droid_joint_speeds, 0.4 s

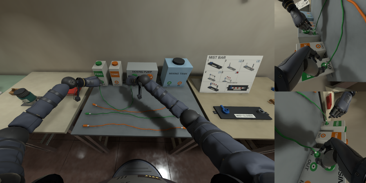R joints 50 8 -51 75 32 -51 -45, 687 37 82, 67 -13 -73, 18 98 -1, 12, tips 15 28 124, 15 66 125, 6 44 72, -10 40 65, -22 40 58. L joints 41 50 -39 82 83 -42 -89, 675 316 86, 70 13 -70, -18 98 1, 11, tips 15 -28 124, 15 -65 125, 7 -43 74, -10 -40 66, -22 -39 60. Torso joints 697. Base. Head 0 47. Camera 130 0 588, 68 0 -73, 0 -100 0

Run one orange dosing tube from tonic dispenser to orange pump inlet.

[-0.31, 0.20, 0.12, 0.65, -0.77, -0.50, 0.75, 0.88, 0.000, 0.000, 0.000, 0.000, 0.000, 0.000, 0.000, 0.000, 0.003, 0.000, 0.003, 0.001, -0.001, 0.000, 0.003, -0.25, 0.16, 0.01, 0.59, -1.12, 0.14, 1.42, 0.88, 0.000, 0.000, 0.000, 0.000, 0.000, 0.000, 0.000, 0.000, 0.000, 0.000, 0.000, 0.000, 0.000, 0.000, 0.000, 0.000, 0.000, 0.000, 0.000, 0.00, 0.00]
